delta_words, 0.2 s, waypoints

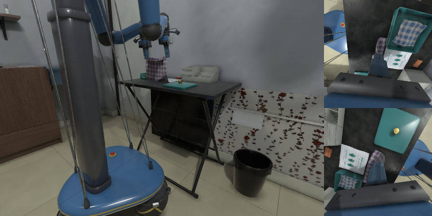R 39 -14 1124, 15 99 4, -17 7 -98, 2. L -119 0 1260, 9 100 -1, 63 -5 77, 2. Base. Camera 922, 0 31 95, 100 0 0

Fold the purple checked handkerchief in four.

R left 19 down 39 near 24 tipnear 3 cw 2 tipleft 2 close 2 L left 18 down 37 near 21 tipnear 1 tipleft 2 open 1 B500500500
